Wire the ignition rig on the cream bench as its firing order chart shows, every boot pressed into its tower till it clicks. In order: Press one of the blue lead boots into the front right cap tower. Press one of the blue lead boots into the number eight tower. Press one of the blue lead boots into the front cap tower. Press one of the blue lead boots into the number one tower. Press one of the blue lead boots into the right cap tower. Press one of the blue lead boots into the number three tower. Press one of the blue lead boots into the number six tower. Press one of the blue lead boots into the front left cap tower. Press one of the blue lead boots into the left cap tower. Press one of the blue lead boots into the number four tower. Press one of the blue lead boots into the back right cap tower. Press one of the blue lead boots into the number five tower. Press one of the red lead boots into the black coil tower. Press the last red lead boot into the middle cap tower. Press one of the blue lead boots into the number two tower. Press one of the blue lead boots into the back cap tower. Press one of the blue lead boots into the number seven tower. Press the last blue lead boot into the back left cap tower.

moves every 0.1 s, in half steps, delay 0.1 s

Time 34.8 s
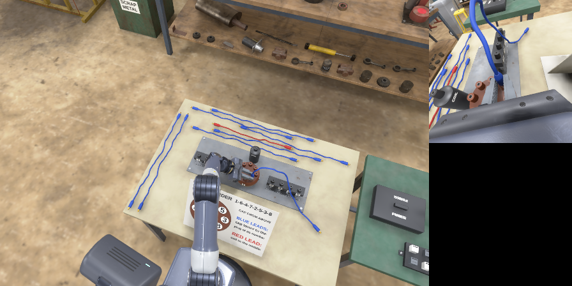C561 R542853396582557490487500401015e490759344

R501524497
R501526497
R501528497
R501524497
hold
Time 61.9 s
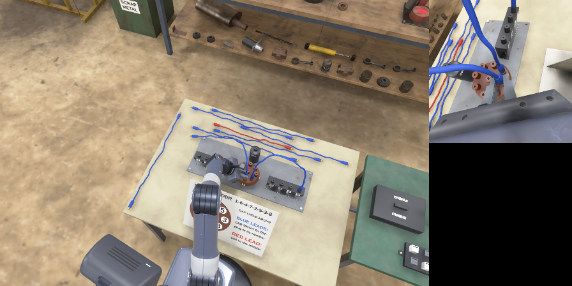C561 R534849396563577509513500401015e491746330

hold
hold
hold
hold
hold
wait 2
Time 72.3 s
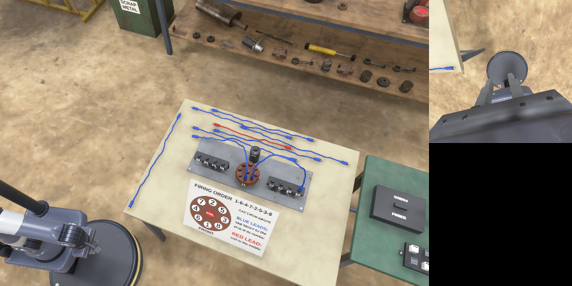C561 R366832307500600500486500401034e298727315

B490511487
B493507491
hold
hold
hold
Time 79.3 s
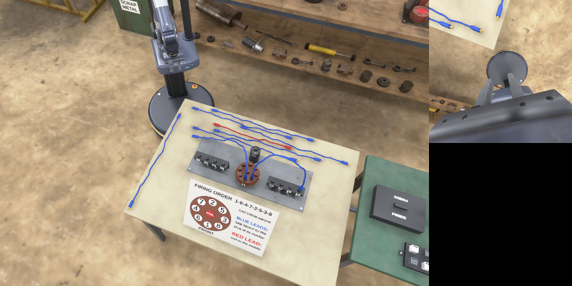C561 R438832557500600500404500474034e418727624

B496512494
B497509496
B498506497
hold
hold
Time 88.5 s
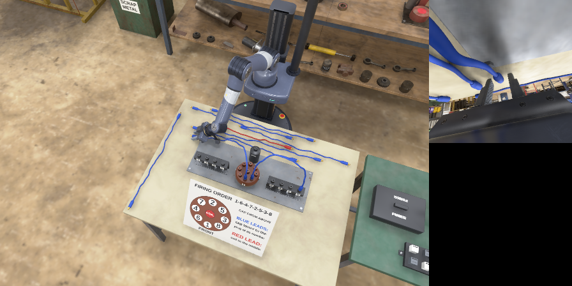C561 R461883473434572520472500404034e526770500

hold
R502502504
R504504503499500498466
hold
hold
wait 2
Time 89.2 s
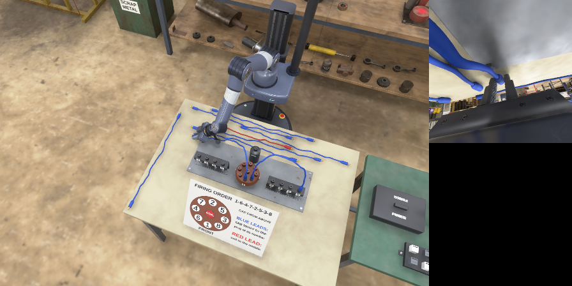C561 R461883473434573519472500404016e526770500

hold
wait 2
R500478500
R501458497498502496500
R502450487494508485500
R504454478492514473500
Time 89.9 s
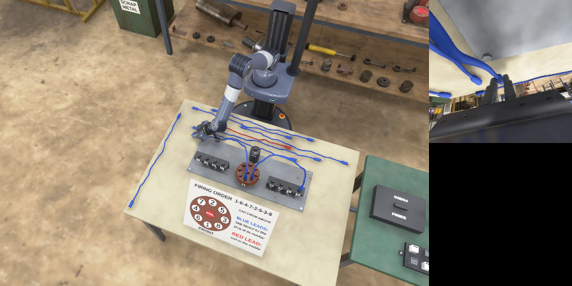C561 R462878473436574519471500404015e527767501

R506464469489516467500
R510474467487516468500
R510478467487514468500
R510476467485514467500
R510474467485514467500
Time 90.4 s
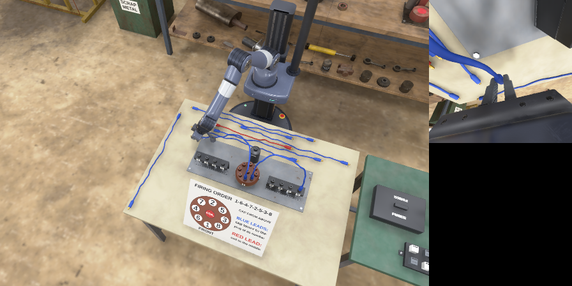C561 R463870464463591517458500409015e526763505

R510472467483516468500
R510472467483516468500
R510472467484514470500
R510472467482514471500
R509472466479516470500
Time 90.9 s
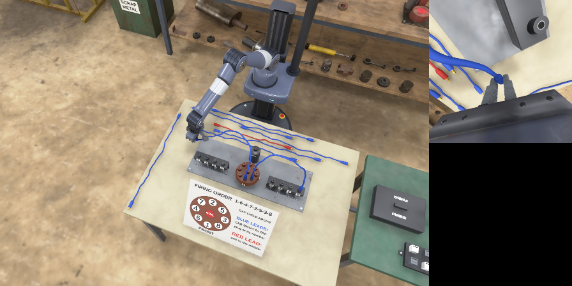C561 R466862455493600505446500416015e521765507

R510472467479516470500
R510470465480516472500
R510470467479516473500
R510472467477516474500
R510470467477516474500
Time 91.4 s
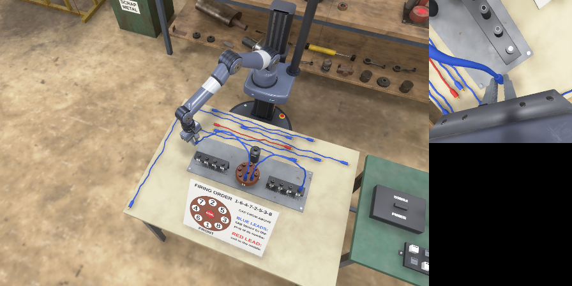C561 R468855445518597485434500425015e515770509

R509468466477516474500
R508470468475514475500
R508470468473514476500
R510474465473514476500
R512482464475514479500
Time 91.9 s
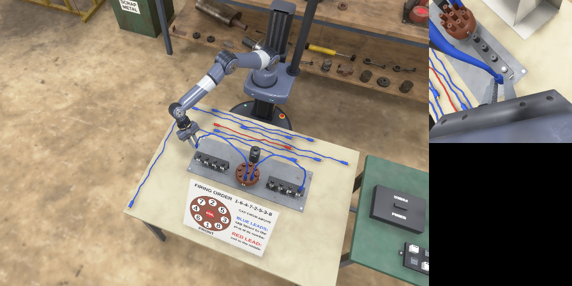C561 R470847435535584460425500434015e511772512

R513500473482510487500
R513512482492504493500
R509512491496502497500
hold
hold
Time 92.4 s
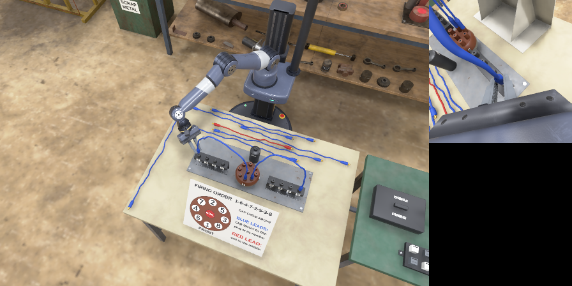C561 R473848429540576449421500439015e510775511

R501498502
hold
hold
R504506498
R505514497
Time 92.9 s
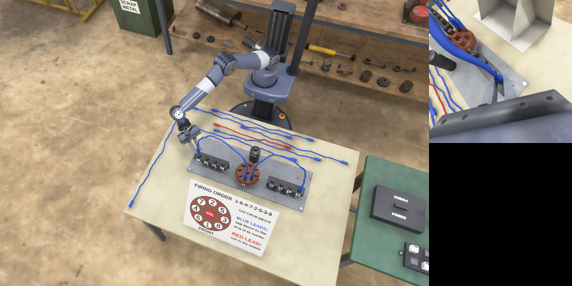C561 R473848429540576449421500439015e510774511

R505516497
R503512501
R501512502
R501512502
hold
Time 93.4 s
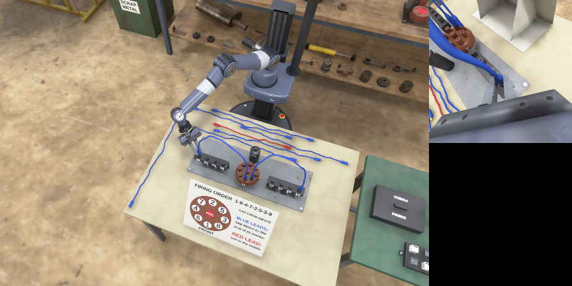C561 R473852429540576448421500439015e509776510

hold
R501500502
R503490501
R503486501
R500492504
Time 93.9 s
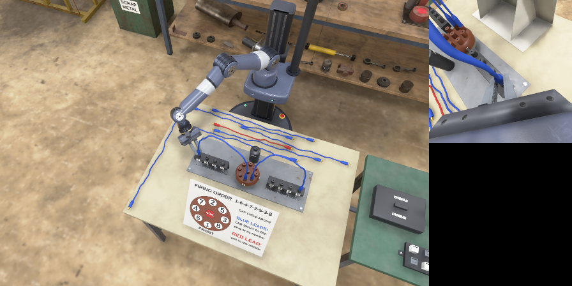C561 R473851429540576449421500439015e509776510

R498502505
R499506503
R501510502
R501508502
R501506502
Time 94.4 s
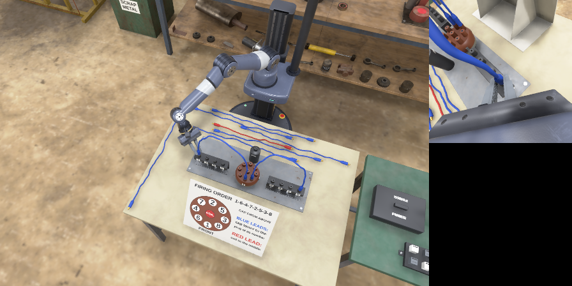C561 R473852429540576449421500439015e509776510

hold
hold
R501512502
R501522502
R501528502
R503528501
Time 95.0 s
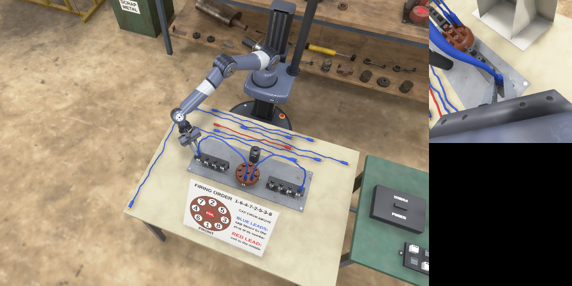C561 R473854429540575448421500439015e508777510

R503528501
hold
R503514501
R501504502
R503500501
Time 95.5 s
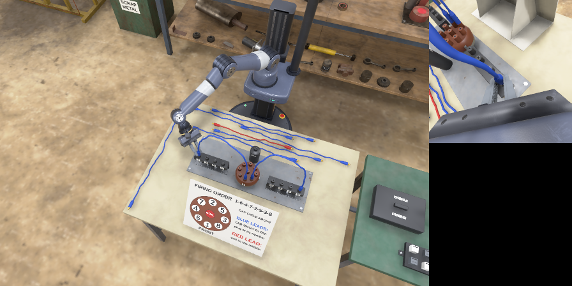C561 R473855429540575447421499439015e508778510

R501496502
hold
hold
hold
R501498502500500500511
hold
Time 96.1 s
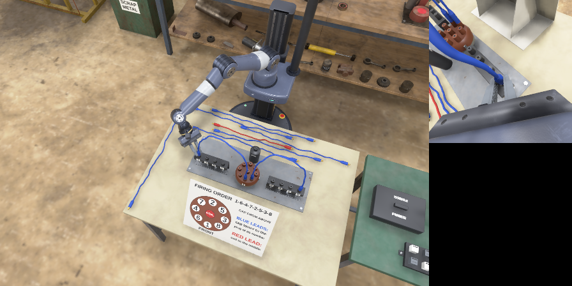C561 R473855429540576449421500439015e509777510

R494490510
R486480521
R480464529
R478454535500500500508
R485446540504508503500
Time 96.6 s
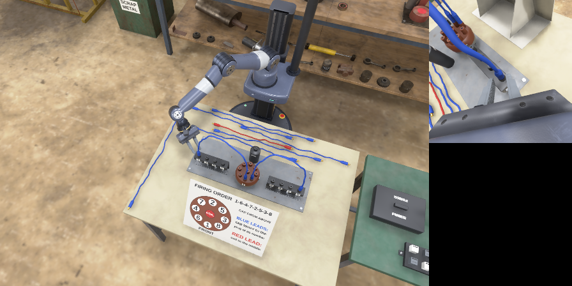C561 R470851433540576448421500439026e508775513

R501444540507516505500
R527460529511524508500
R544482519515528508500
R557496512516530509500
R559500511516532509500
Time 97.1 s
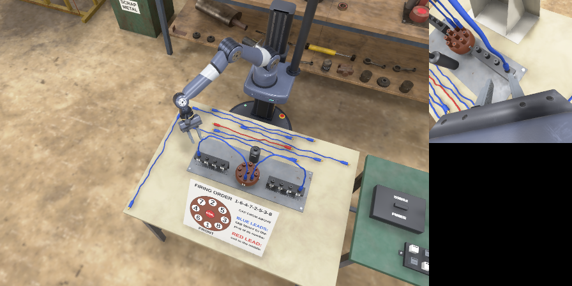C561 R473840441528582449412500453034e517759520

R560500511517532507500
R562500510518532504500
R562500510518532504500
R565500510518532504500
R565500510518530504500
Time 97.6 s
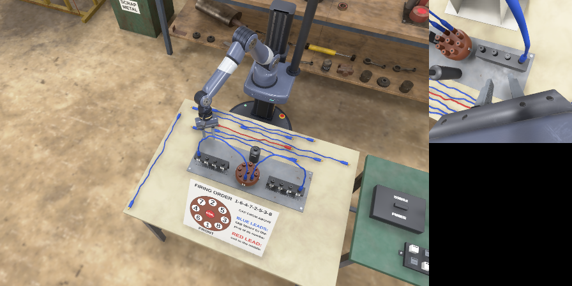C561 R489841443508590458402500482034e534745522

R564500509519532501500
R564500509518532499500
R565502510518532499500
R567502509519532497500
R568502508519532497500
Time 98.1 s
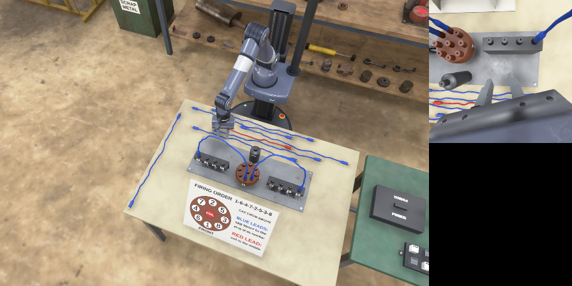C561 R509841445496597474401500515034e548740522

R565502510518532495500
R564502509517532493500
R565502506517534493500
R565504506517532493500
R564506504516532491500
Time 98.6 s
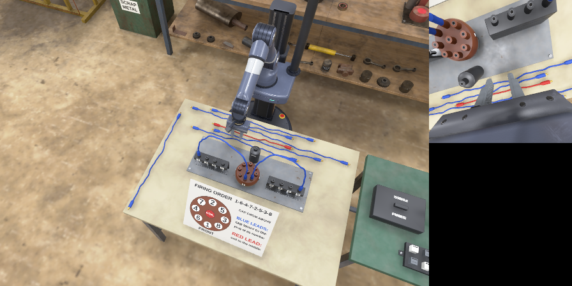C561 R525842446495599490409500541034e554740519

R562506505515532490500
R561508503515532490500
R558510503514532488500
R559510500514532488500
R556512499513532486500
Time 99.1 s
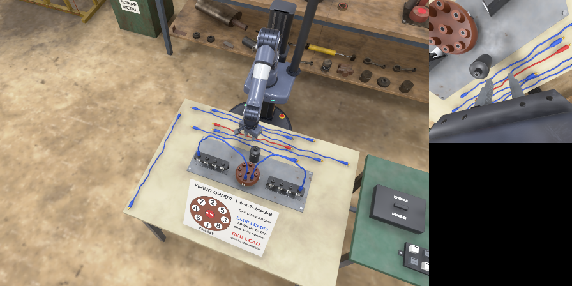C561 R542844447504600504425500567034e558742514

R555514497511532487500
R553514496510532485500
R553516496510532485500
R552516495508532485500
R551518493508532485500
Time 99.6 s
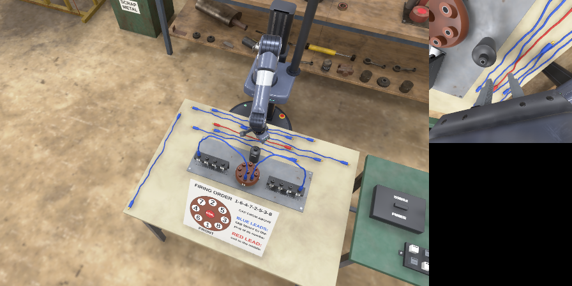C561 R557848445519598512449499586034e560746508

R551518493507532483500
R550516491507532483500
R548514492504532482500
R548514492502532483500
R546514493502532483500
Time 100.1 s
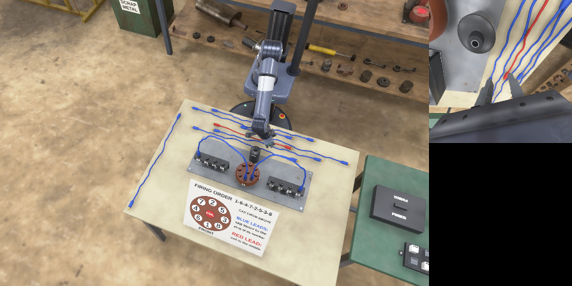C561 R571853442537592509477500597034e560749504

R547514490501532481500
R544512490501532481500
R546512489498532480500
R547512490498532480500
R544512490497532481500
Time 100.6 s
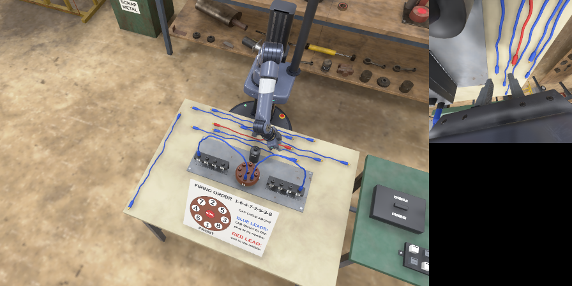C561 R584857439553585497507500600034e561750502

R540514490497530481500
R524510494498518488500
R507502501498506496500
hold
R499498503
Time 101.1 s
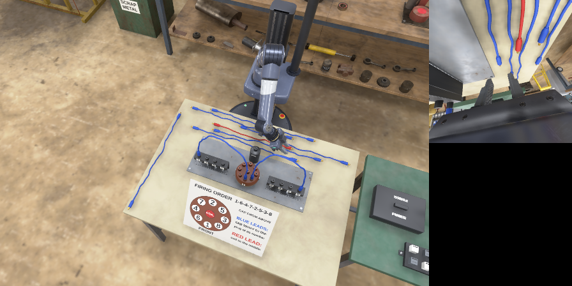C561 R592860437561577483526500596034e563751502

hold
hold
hold
R496498502
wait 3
R517524498499512494500
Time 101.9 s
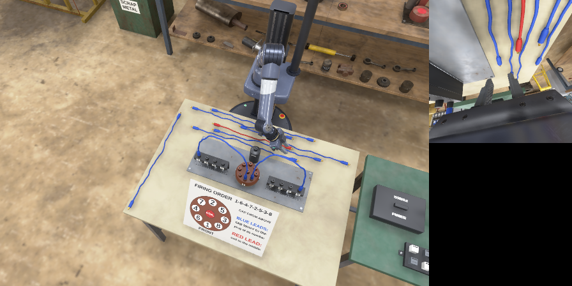C561 R591860436561577483526500597034e563751501

R530546493496520488500
R523554497497516490500
R507544501498508496500
R501526502
hold
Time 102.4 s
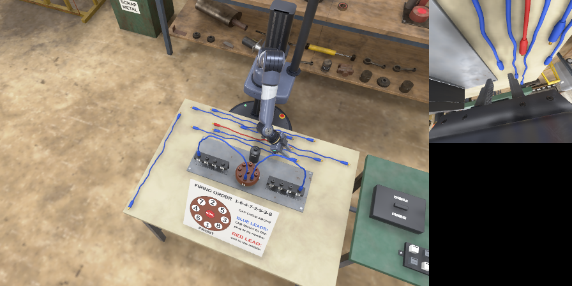C561 R596871435563573476536500593034e563757496

hold
hold
hold
R525516496
R547532490
R547540490
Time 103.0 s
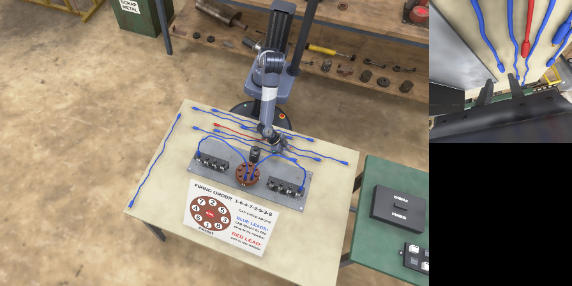C561 R598873435563573475537500593034e565759494

R533538494
R520532496
R511524499
R503516501
R501508502
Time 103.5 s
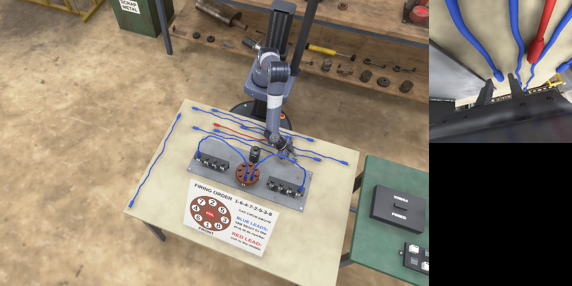C561 R607883432563573475536500593034e570767488

R499502503
hold
hold
R498498501500500500466
hold
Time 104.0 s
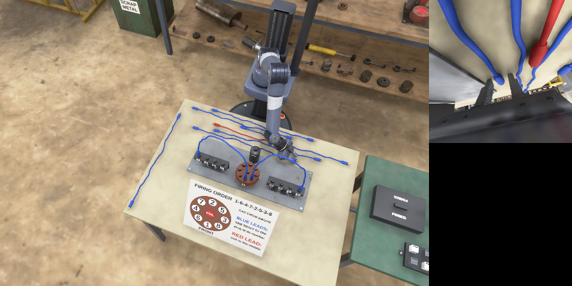C561 R607884432563573475536500593034e570767487

hold
hold
hold
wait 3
R498480501
R496460500502498504500
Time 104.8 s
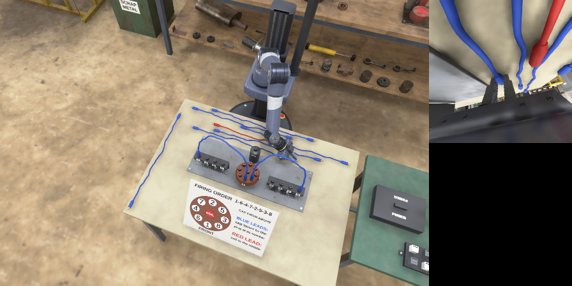C561 R607884432563573475536500593015e570767487

R490450499506494515500
R485450494509492525500
R485462492510490531500
R482472492509490534500
R476476490509490534500
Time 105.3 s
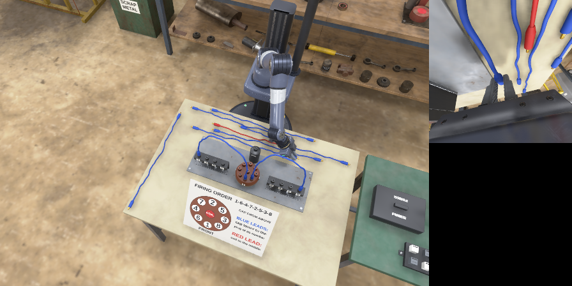C561 R604873431552584483531500595015e572758494

R473476487509490534500
R469476485509488534500
R463476482507488535500
R455474479506490536500
R450472475506490536500
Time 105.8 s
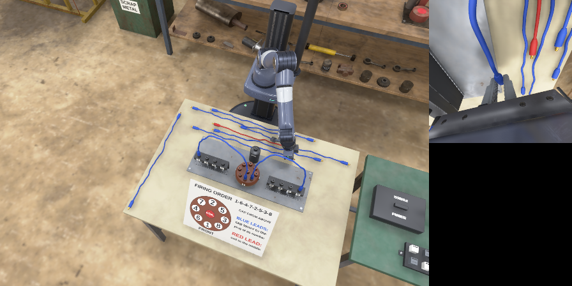C561 R596867427524597495522500598015e576757495

R446472472506488536500
R444474471506488536500
R441474471505488534500
R439476472503488535500
R439476472501488536500
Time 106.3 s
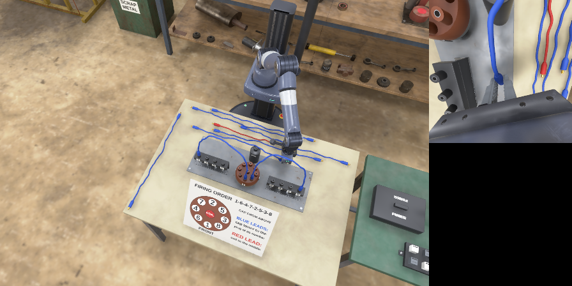C561 R582860419493600501512500599015e578761492

R439478472501490536500
R438478470501490536500
R439478472501488536500
R442476472500488534500
R446474472498488535500
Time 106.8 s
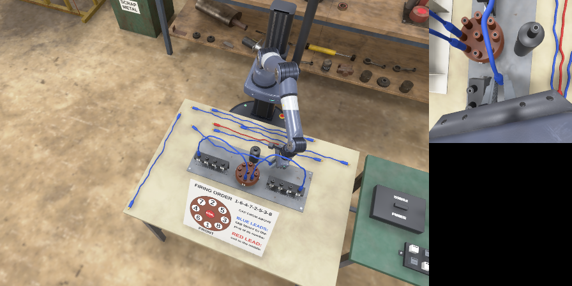C561 R566854411461592501502500600015e579767488

R451472472498488535500
R457472471498486535500
R458476473496486534500
R460484476496486530500
R467500486497492520500
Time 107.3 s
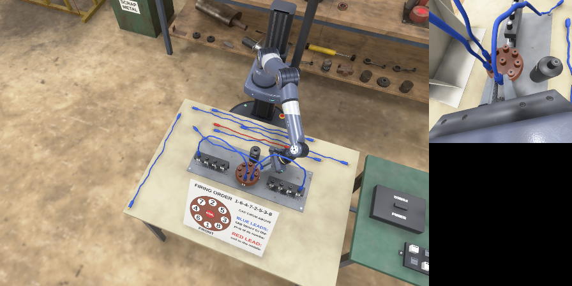C561 R552848403434575494491500600015e581773484

R476514493499496510500
R487512498
hold
hold
hold
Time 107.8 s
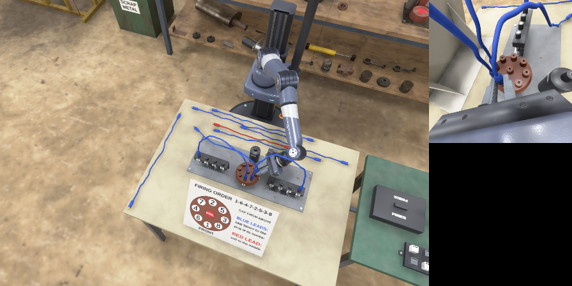C561 R547849400428569490486500599015e580775483

hold
R498504508
R498512513
R499514510
R500512504
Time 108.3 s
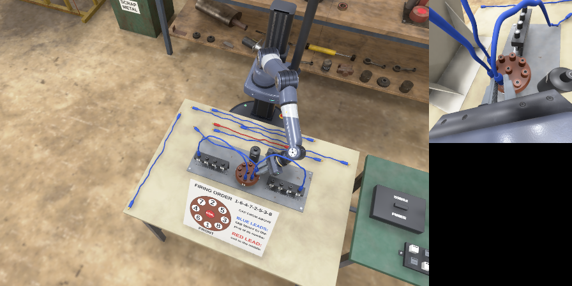C561 R547851401428569490486500599015e580775483

R499510503
R499508503
R499506503
hold
hold
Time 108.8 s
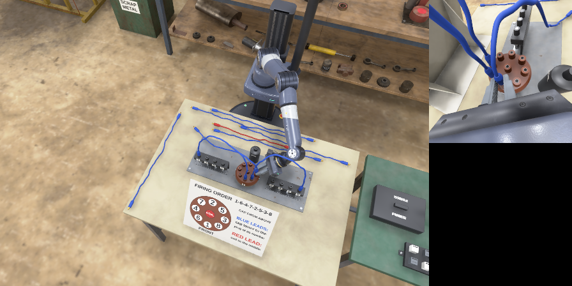C561 R547853401428568490487500599015e580776483

hold
hold
hold
hold
hold
